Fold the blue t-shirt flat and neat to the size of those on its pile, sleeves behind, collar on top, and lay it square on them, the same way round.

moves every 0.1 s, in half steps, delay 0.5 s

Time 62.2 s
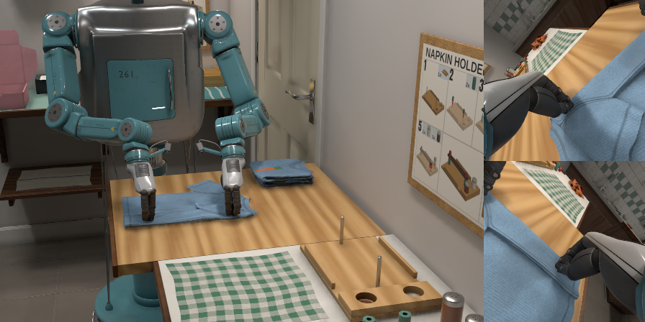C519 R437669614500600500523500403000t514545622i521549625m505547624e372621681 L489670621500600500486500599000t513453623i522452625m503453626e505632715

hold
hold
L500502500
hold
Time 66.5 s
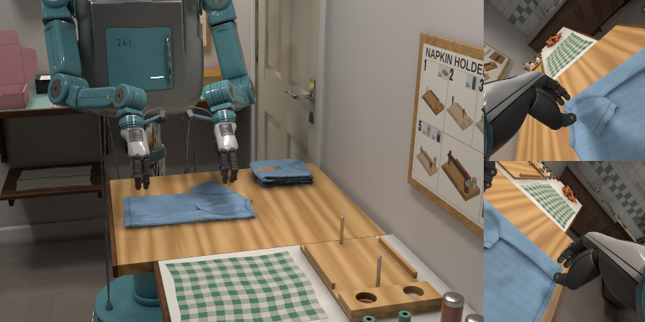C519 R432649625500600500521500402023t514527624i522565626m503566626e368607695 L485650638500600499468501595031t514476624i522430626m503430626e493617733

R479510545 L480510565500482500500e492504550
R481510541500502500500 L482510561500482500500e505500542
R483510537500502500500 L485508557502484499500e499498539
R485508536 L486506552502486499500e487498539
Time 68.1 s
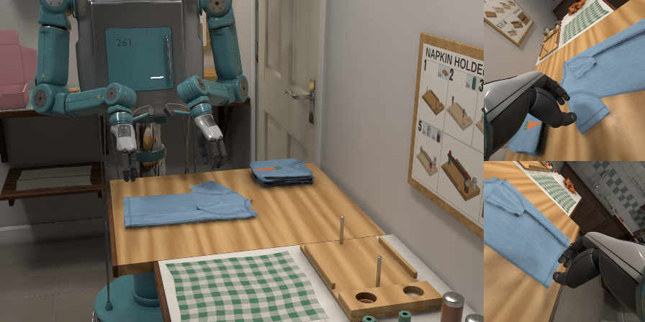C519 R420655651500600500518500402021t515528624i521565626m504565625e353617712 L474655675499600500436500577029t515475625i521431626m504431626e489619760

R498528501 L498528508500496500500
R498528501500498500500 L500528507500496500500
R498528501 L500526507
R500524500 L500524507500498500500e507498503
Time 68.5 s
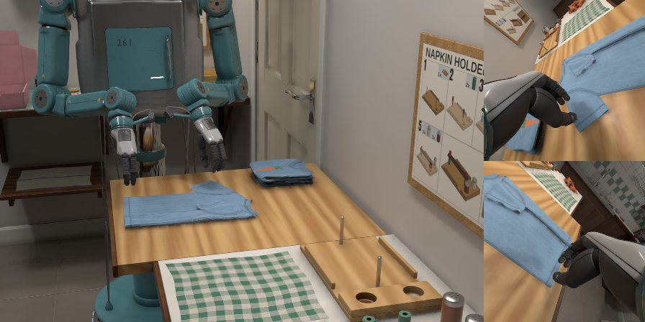C519 R420659651500600500518500402021t515528624i521565626m504565625e353617713 L474659676500600500435500576029t515475625i521431626m504431626e488619762

R500520500 L499520506500498500500e513498499
R500516500 L499516503e509498496
R500512500 L500512500
R500510500 L500510500
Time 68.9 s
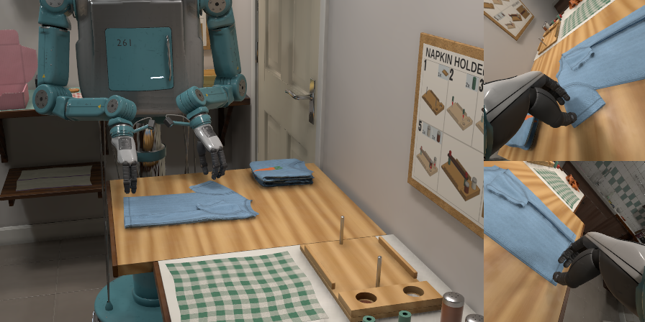C519 R420665651500600500518500402021t515528624i521565626m504565625e353617714 L474665678500600500434500575029t515475625i521431626m504431626e487619764

R500510500 L500508500
R500508500 L500508500
R500508500 L500508500
L500506500
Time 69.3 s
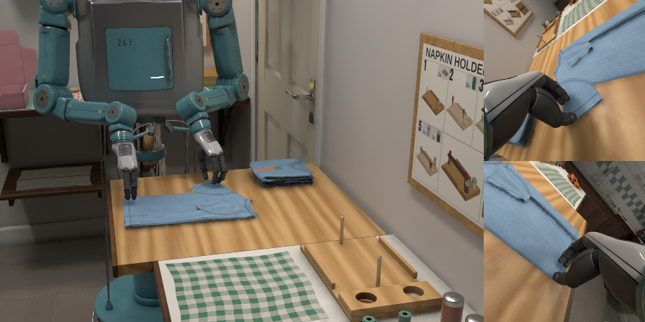C519 R420668651500600500518500402021t515528624i521565626m504565625e353617714 L474668679500600500433500574029t515475625i521431626m504431626e489619764

hold
hold
R501502502497500499500 L498502501498500497500m500500499
R501504502496500500500 L498504501495500496500i500500499
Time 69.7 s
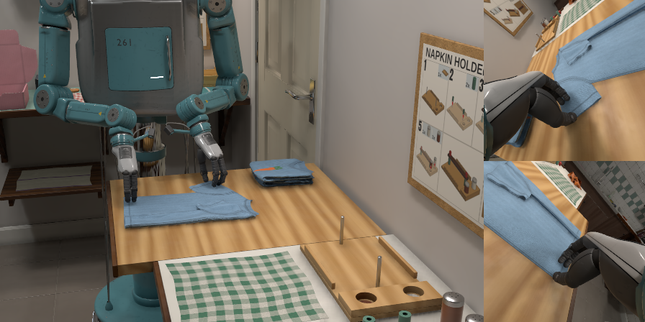C519 R420670651500600500518500402021t515528624i521564626m504565625e353617715 L474670679500600500433500574029t515475625i521431626m504431626e489619764

R501502502497500499500m500501500 L498504501496500498500
R500502500i501501499 Lt501500500
hold
Rt500501501
Rt500502500i500499500 Lt501501500i500500501
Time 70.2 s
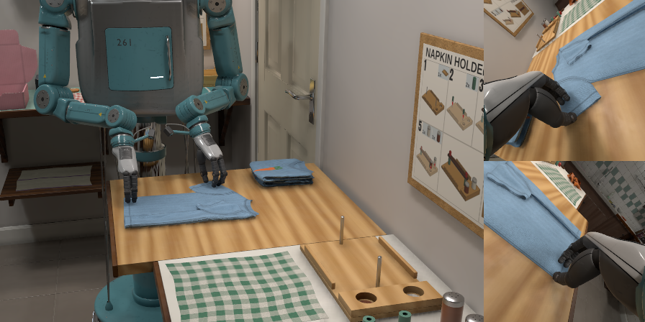C519 R420671651500600498518498402021t515528624i521564626m504565625e353618715 L473670679502600498433503574029t515475624i521432625m504431625e489619764

Rt501512497i499492499m500496499 L502502499t501495500i500503500m500504500
R500502496t503523491i499484495m500492497 L503502498i500504500
R500502493t504530487i499480492m500489496 L505502497i500505500m500504500
R502500492i499485494m500491497 L506502494t500496500i500504500m500504500
R503498493t502519491 L506502494t500496500i500505500m500504500
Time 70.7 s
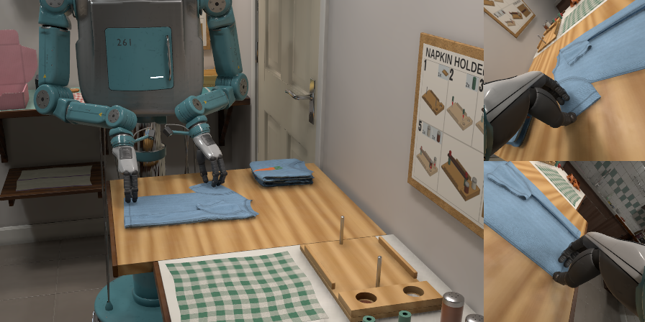C519 R420671651501600498518498402021t515529624i522565625m504565625e353618715 L473670679502600497433503574029t515475624i521431625m504431625e489619765

R501498494t502519491i499484494m500496499 L507502496i500505500m500504500
R501500494t503521490i499483493m501495499 L505502497t500496500i500505500m500504500
R501500494i499482492m501494498 L504502495t500496500i500505500m500504500
R501500494t503522489i499481492 L504502495t500496500i500505500m500504500
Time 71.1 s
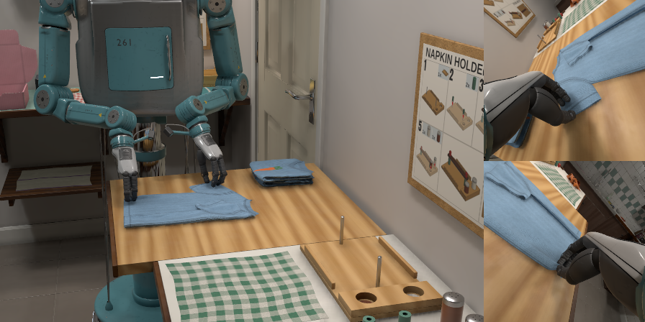C519 R420671650501600498518498402000t516544620i521556623m504555622e353617715 L474670678502600497433503574019t515470624i521436625m504436625e489619764

Rm500494498 L504502495t500496500i500505500m500504500
Rt503523489 L505502497t500496500i500506500m500504500
Rt503523488i497482491m500493497 Lt500496500i500506499m500504500
Rt504524488i497481491m500493497 Lt500495500i500507498m500504500
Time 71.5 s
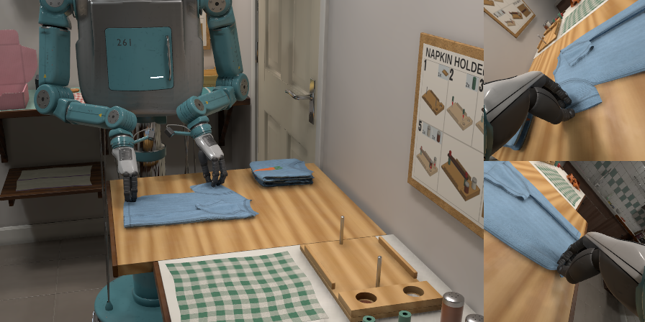C519 R420671649501600498518498402000t515545620i520556624m505553622e354617714 L475670677502600497433503574009t515465624i521442625m504441625e489619764

Rm500492497 Lm500505500
Lt500498499i500502499m500505500
Rt504524487i498480491 Lm500506500
Rm501492497 L500504500t501488497i499506498m500502499
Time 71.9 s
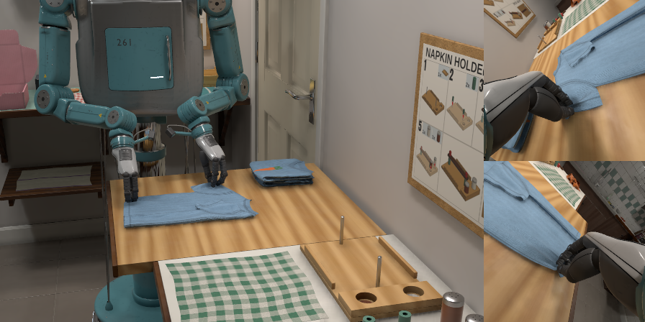C519 R420671649501600498518498402000t516545621i523554624m504553623e354617714 L475670677502600497433503574001t515463625i521448626m504446625e489619763

Rt504525487i498480490 Lt502475491i498515494m501505496
Rt504526486i498480490m501492496 Lt504464483i497522489m501509493
Lt505462480i498525487m501511493
R502500499 L502498499
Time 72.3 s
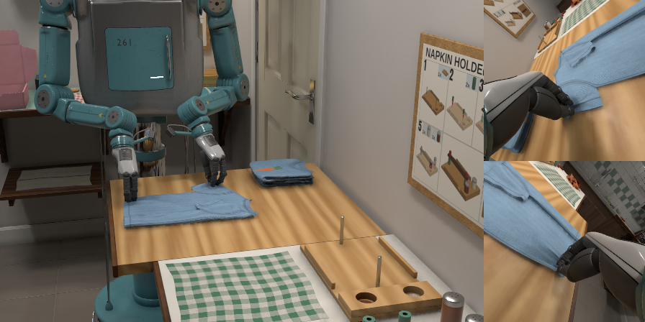C519 R420671649501600498518498402000t515545621i521554624m504552623e354617714 L476670676502600497433503574000t515463625i521448626m504450626e489619763

R501496497503500501500i498479490 L502490496500504500500
R501492494 L502482492503506501500
R503490493504500502500m500492496 L501478490503506501500
R502490492506500501500t504527486m500491496 L502478492501508502500
R500490493506500501500 L503478493501508502500
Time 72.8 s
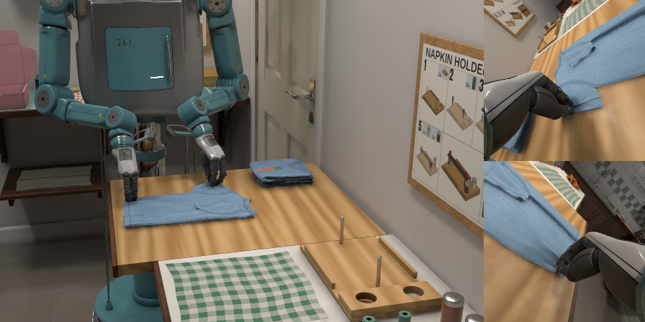C519 R420671649501600498518498402000t515545622i521553625m505552623e354617714 L475670677502600497433503574000t515461625i521448626m505450625e489619763

R501492494 L502480492501506502500
R502492496503500501500t504527485i497479489 L502482492501504502500
R501496497 L501490494
hold
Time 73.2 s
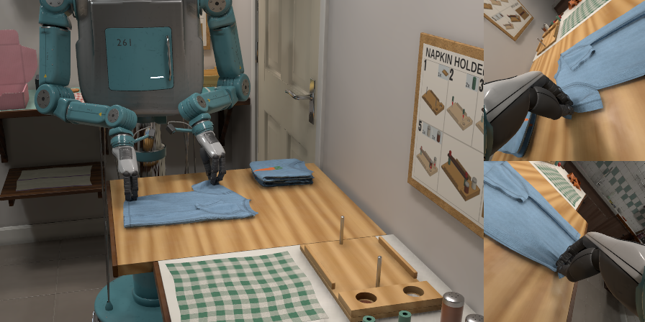C519 R421669648500600501518501402000t515545622i522552625m504552624e355617712 L476666675501600498436502577000t515461625i521448626m506450625e491619762

hold
hold
R499500498 L501494494503504501500
R501498497503500501500 L504488488503508501500
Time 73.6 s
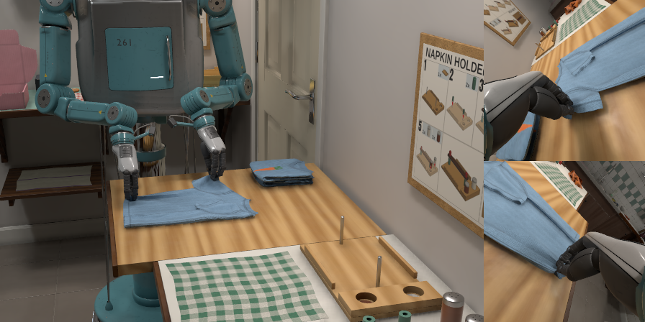C519 R421667647499600503518503402000t515545622i522552625m504552624e356616710 L476662674500600499439501579000t515461625i521448626m506450625e492619760

R500498496 L505486482503510501500
R501498494503500501500 L503486479502510503500
R501498494 L505484475502512503500e520498473
R501498494503500501500 L506484472504512502500e523496469
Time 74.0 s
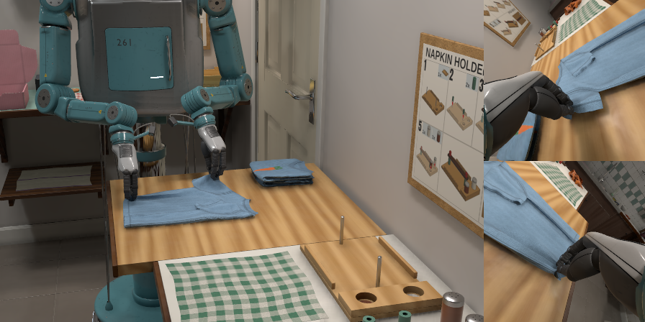C519 R421667647499600503518503402000t515545622i521552625m504552624e356616710 L476662673500600500440500580000t515461625i521448626m506450625e493619760

R501498494 L508486471504514502500
R503498493503500501500 L507488470504514502500
R503498493504500500500 L509490466504518502500
R500498493506500501500 L509492463504520502500
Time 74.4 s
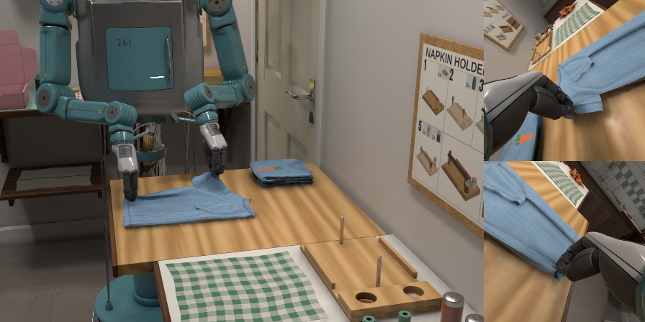C519 R421667646499600505518505402000t515545622i521552625m504552624e356616709 L477659669498600502446498584000t515461625i521448626m506450625e496618755

R499498491506500501500 L510492460504522502500
R502498492506500501500 L508492461506522501500
R502498492506500501500 L508496461506522501500
R503498493506500501500 L509500463506522501500
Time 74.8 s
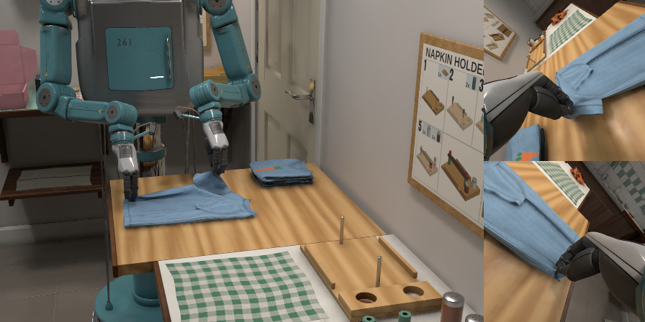C519 R421666644499600508519508402000t515545622i521552625m504552624e358615707 L478656662497600505456494590000t515461625i521448626m506450625e500617748

R503500493 L509504466506520501500
R502500492503500501500 L506506468506520501500
R502500492503500501500 L505510471504520502500
R500500493506500501500 L504512473504518502500
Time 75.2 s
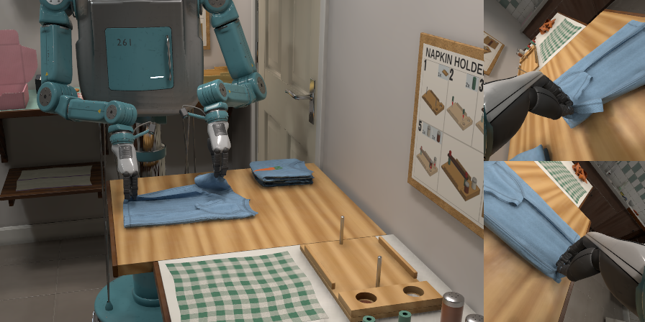C519 R421666643498599512518512402000t515545622i521552625m504552624e359614705 L480655654497600509471490595000t515461625i521448626m506450625e504615740

R501502494 L504514476506516501500
R500500493503500501500 L503514479506514501500
R500502493503500501500 L503514482503510501500
R501502494503500501500 L504516483503508501500
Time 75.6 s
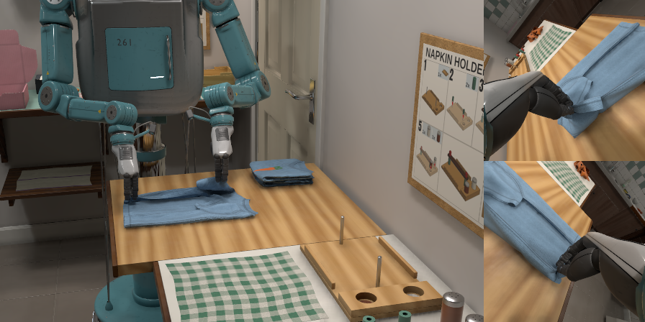C519 R422666641497599514518514403000t515545622i521552625m504552624e361613703 L482656648498599514486486598000t515461625i521448626m506449625e506613732

R502502496503500501500 L503516486503508501500
R501502497503500501500 L501514490502508499500
R499502498 L500508496
L501502497500502500500
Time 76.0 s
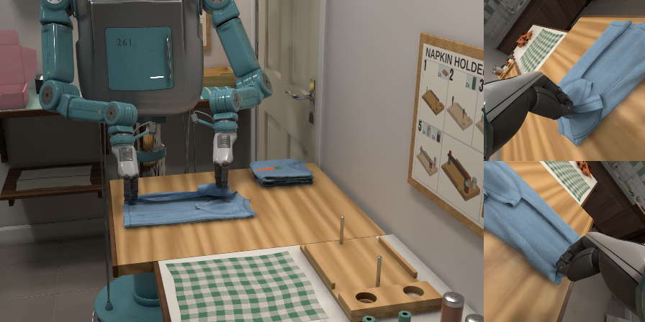C519 R422666640497598517518517403000t515545622i521552625m504552624e362612701 L483659643499598517496483598000t515461625i521448626m506449625e507611727

hold
hold
L500500500
R501500497
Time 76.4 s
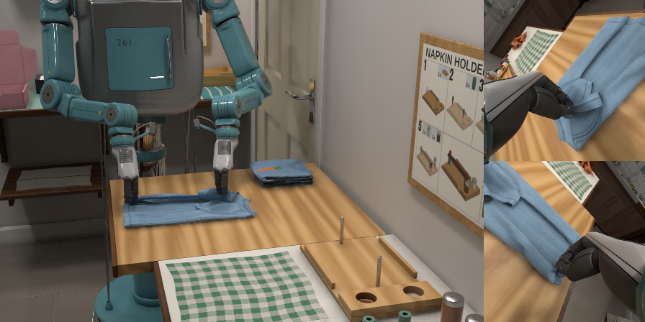C519 R422667639496598519518519404000t515545622i521552625m504552624e363611701 L483662641500598519501481598000t515461625i521448626m506449625e506610725

R501502494 L500502496498502501500
R502500492497500499500 L502504492498504501500
R502500489 L502504489497504499500
R501502487497500499500 L503504486497504499500
R503502486497500499500 L503506486496504500500
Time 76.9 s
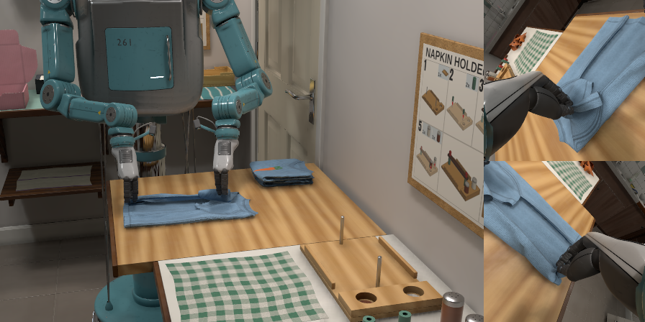C519 R422667639496598519518519404000t515545622i521552625m504552624e363611701 L483662641500598519501481598000t515461625i521448626m506449625e506610724

R503502486497500499500 L503506486496504500500
R501500487497500499500 L502504489497504499500
R502500489496500500500 L501504487497504499500
R502500489 L501504490496504500500
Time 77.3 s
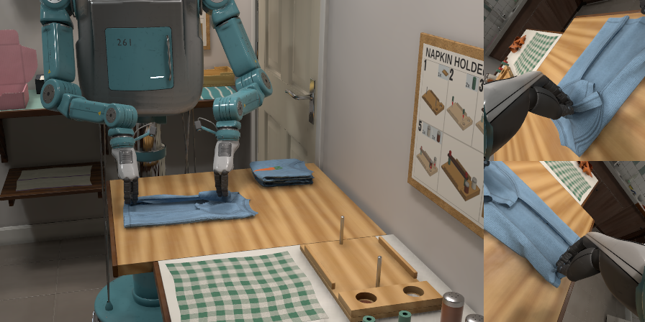C519 R423667637497598517518518403000t515545622i521552625m504552624e364611700 L483663638500598517504483598000t515461625i521448626m506449625e506610723

R503500493497500499500 L501502494
R501500497
L502500499
hold
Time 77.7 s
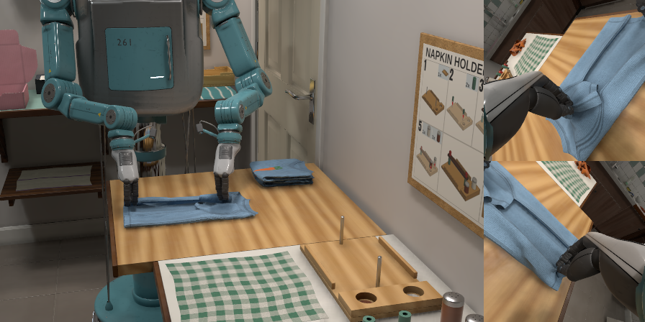C519 R423667634497599515518515403000t515545622i521552625m504552624e365610699 L484664636501599515506485599000t515461625i521448626m506449625e506609722

hold
R502500499497500499500 L501502497497504499500
R501500497494500499500 L500504496494506502500
R501502494492500498500 L500506496491506501500
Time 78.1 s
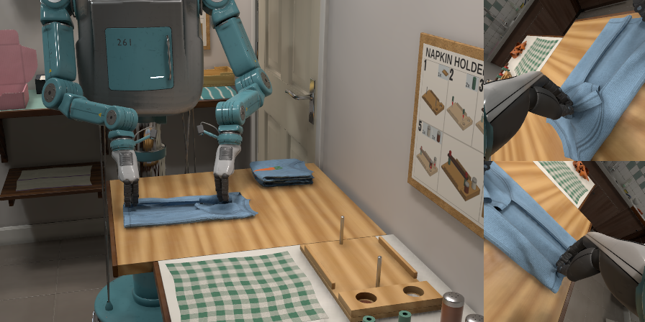C519 R423667633497599514518514403000t515545622i521552625m504552624e365610698 L484664635501599513507487599000t515461625i521448626m506449625e506609722

R501502494489500498500 L502506496489506502500
R502502496489500498500e491504504 L502506496489508502500
R501502497492500498500 L501504497491506501500
L499504498
hold
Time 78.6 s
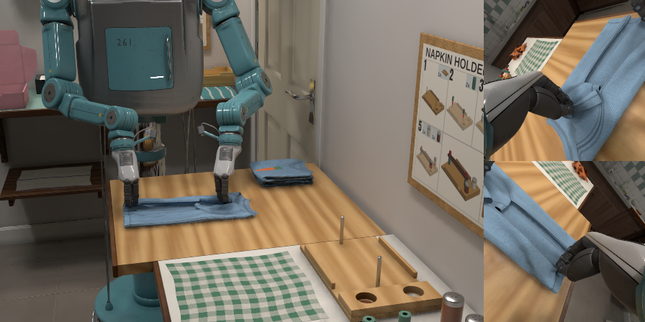C519 R423667633498599511518511402000t515545622i521552625m504552624e364610699 L484665634501599511510489599000t515461625i521448626m506449625e507609723

hold
hold
Rt504523488i498483491m501494496 Lt504468484i498520490m499507495
Rt502503497i499500498m500507500 Lt501491496i500499499m498491500
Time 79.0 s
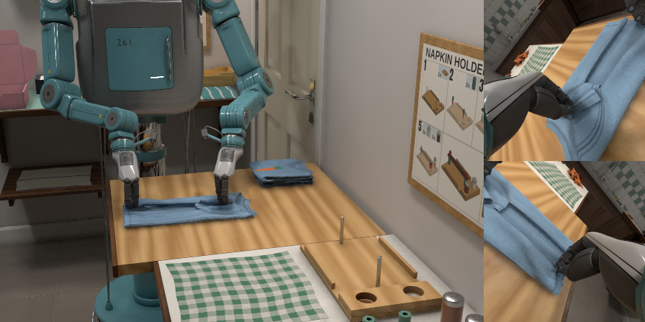C519 R424668631499600504519504402000t515545622i521552625m504552624e363611700 L484666633500600504515496599000t515461625i521448626m506449625e507610724

Rt500478502i500521501m500517501 Lt500519500i500476500m499478501
Rt500468503i500525501m500521502 Lt500530500i500469500m500474501
Rt501470502i499524500m500517501 Lt500532500i499474499
Rt500485500i499511499m500512500 Lt500517499i500487499m500486499
Rt500496500i499503500
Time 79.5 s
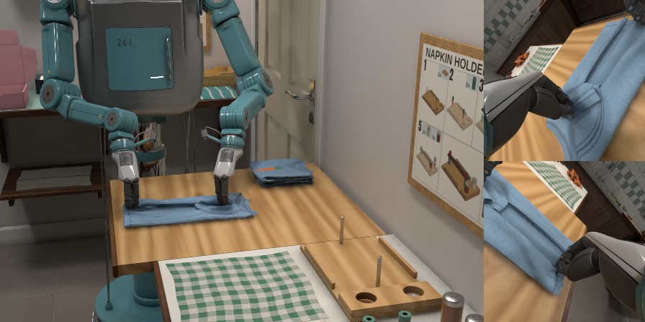C519 R424668631499600504519504402000t515545622i522553625m504554624e363611700 L484666633500600504515496599000t515460624i521447626m504447625e507610724

Lt500501500i500499500m500495500
hold
hold
hold
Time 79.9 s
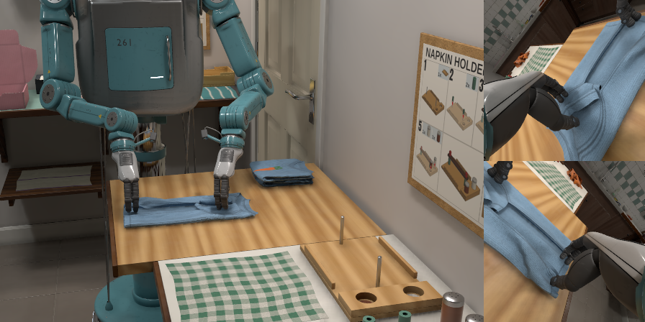C519 R424668631499600504519504402049t515514624i521580625m504576625e363611700 L484666633500600504515496599056t515490624i521417625m504421625e507610724

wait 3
R499500498497500499500 L500500500498502501500
R499500498496500500500 L500498500496502500500
R500498500496500500500 L498498501496502500500
R501496502494500499500 L498496501494502502500
R500498500493500497500 L498496501494502502500
R500498500492500498500 L497498502493502500500
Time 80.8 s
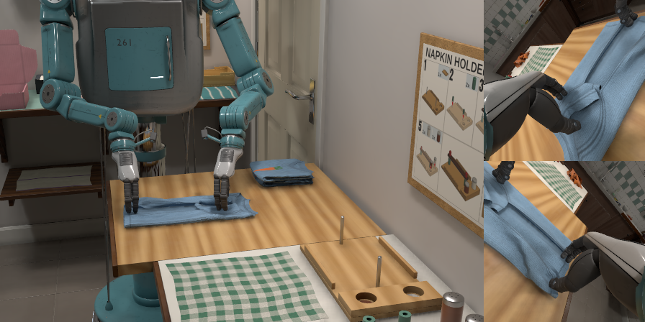C519 R424668631499600504519504402050t515514625i521579626m504579625e363611700 L484666633500600504515496599060t515491624i521416625m504416625e508610724

R500496500492500498500 L497498502491502501500
R500496500492500498500 L497496502492502503500
R500498500492500498500 L497496502492502503500
R500498500492500498500 L497498502491502501500
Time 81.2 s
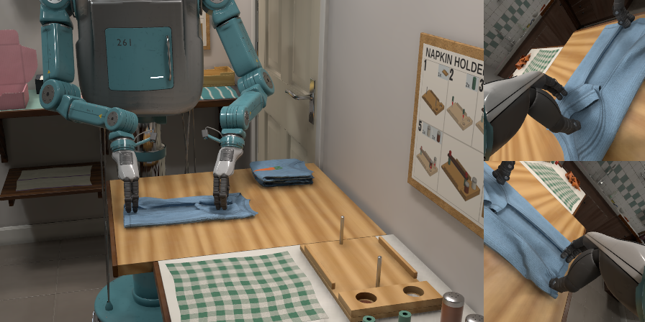C519 R424667631500600500519500402050t515514625i521579626m504579625e362612701 L484665633499600500516500599060t515491624i521416625m504416625e508610726

R500498500493500500500 L497496502491502501500
R500498500493500500500 L497496502494502502500
R500498500494500499500 L499498503494502502500
R500498500494500499500 L499498503496502500500
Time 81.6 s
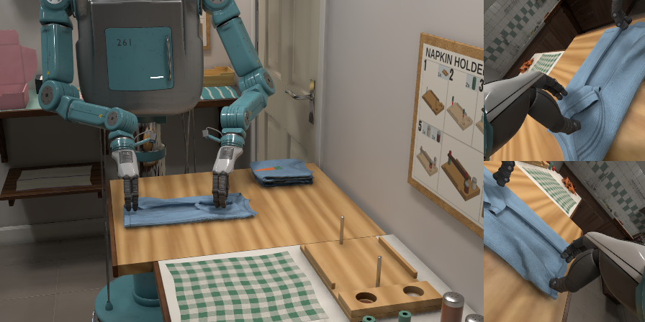C519 R424666631501600494519494402050t515514625i521579626m504579625e361613703 L483665633498600494518506598060t515491624i521416625m504416625e509611729

L498498501496502500500
hold
hold
hold
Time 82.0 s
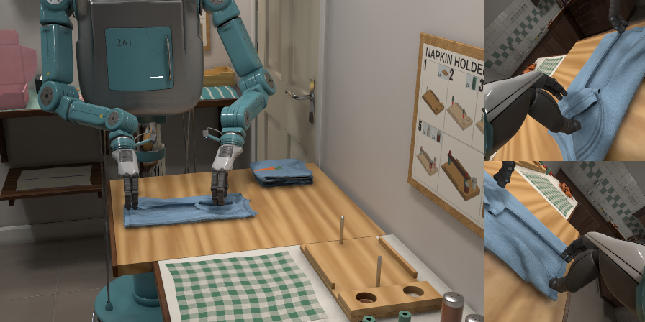C519 R424666631502599489518489402051t515514625i521579626m504579625e360614704 L483664633497599489519512597060t515491624i521416625m504416625e509611732

R499494503497500499500 L498502501
R497490507494500499500 L498504501498500501500
R495490508494500499500 L497506502496500500500
R495490508494500499500 L498506504496500500500
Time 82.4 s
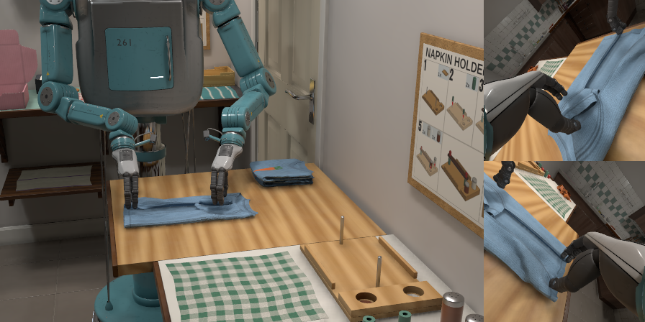C519 R424666631502599487518487403051t515514625i521579626m504579625e360614705 L482664633497599486520514597060t515491624i521416625m504416625e510611732

R495492508494500499500 L497506502496500500500
R495496508494500499500 L498506501494500502500
R496502505494500499500 L498506501494500502500
R498506504 L497504499
R498510504 L496502491498500501500
